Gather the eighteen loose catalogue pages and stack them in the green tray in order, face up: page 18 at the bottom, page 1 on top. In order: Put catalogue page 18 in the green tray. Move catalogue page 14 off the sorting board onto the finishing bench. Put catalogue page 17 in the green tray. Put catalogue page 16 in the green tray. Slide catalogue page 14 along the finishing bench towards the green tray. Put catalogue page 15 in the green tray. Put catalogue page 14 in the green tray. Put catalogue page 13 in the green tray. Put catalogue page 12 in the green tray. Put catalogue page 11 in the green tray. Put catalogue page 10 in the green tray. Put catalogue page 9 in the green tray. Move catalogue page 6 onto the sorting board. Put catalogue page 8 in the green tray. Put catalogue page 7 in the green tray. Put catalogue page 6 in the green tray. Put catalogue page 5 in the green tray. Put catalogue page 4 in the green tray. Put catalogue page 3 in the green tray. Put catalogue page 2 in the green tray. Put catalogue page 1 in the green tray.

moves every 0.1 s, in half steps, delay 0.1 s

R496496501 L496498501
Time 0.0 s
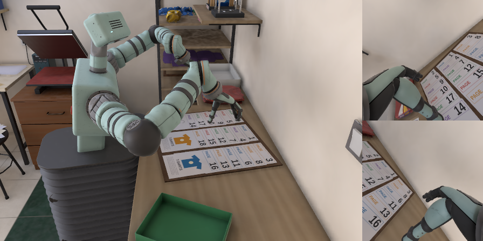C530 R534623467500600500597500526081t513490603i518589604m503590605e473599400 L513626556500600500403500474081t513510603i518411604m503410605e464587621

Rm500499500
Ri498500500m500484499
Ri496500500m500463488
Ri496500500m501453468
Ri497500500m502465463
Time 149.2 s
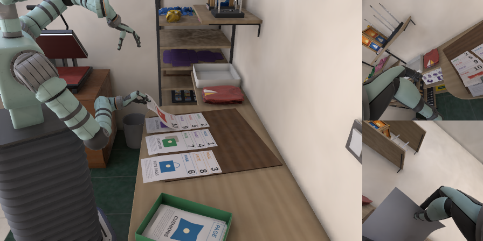C530 R459648557586547521550414488000t512533606i514545606m505537562e419649476 L436593585500600500416500445081t513510603i518411604m503410605e360542621

R580430488502486493500e582444468
R579434465503486495500m500500498e581436446
R560440427e556448420
R537448395501500497500e527460398
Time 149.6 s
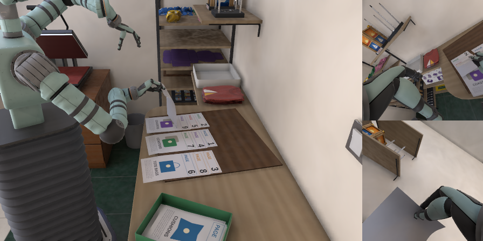C530 R479631553586541530546411491000t512533606i514545606m505537559e439634464 L436593585500600500416500445081t513510603i518411604m503410605e359542621

R523460379499506498500e512462391
R522468375499508498500
R522474375500510500500
R524478376500510500500
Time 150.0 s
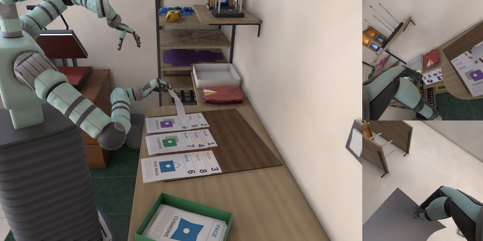C530 R484624530587541529545411490000t512533606i514545606m505537559e440627445 L436593585500600500416500445081t513510603i518411604m503410605e359542621

R524482376499512498500
R524486374499514498500e482416407
R523488372502514499500
R521490373502514499500
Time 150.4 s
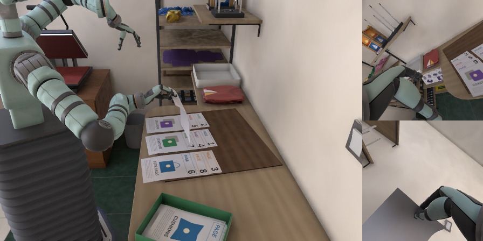C530 R490620502589541522544411487000t512533606i514545606m505537559e437610422 L436593585500600500416500445081t513510603i518411604m503410605e360542621

R521492373500514500500
R521494373500516500500
R521496373501522502500
R520498371499528504500
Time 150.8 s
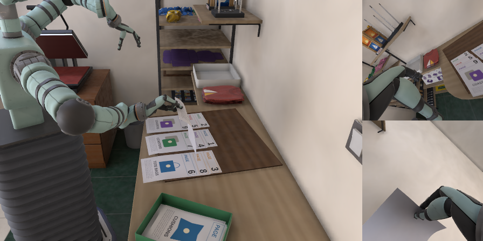C530 R496618470590541513543411482000t512533606i514545606m505537559e429581407 L436593585500600500416500445081t513510603i518411604m503410605e359542621

R519498372499532504500
R517498374500536506500
R515498375501538508500
R517498372501538508500
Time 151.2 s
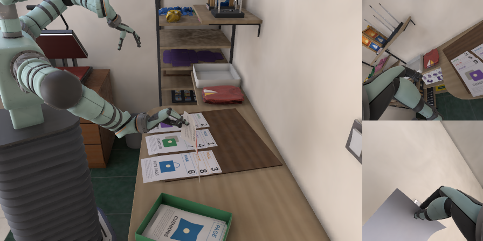C530 R501618445589545495542413473000t512534606i514545606m505537559e427568407 L436593585500600500416500445081t513510603i518411604m503410605e359542621

R519498372500534506500
R519500372499528504500
R519502378499518504500
R522504389501510502500
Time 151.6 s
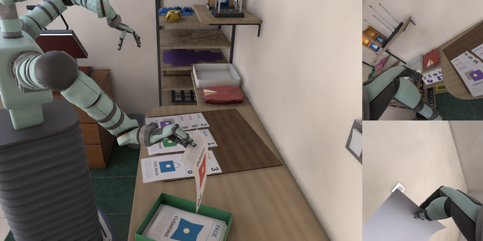C530 R505619417583549475539415464000t512534606i514545606m505537559e425559409 L436593585500600500416500445081t513510603i518411604m503410605e359542621

R526510407
R524516427
R513510458
R501502485
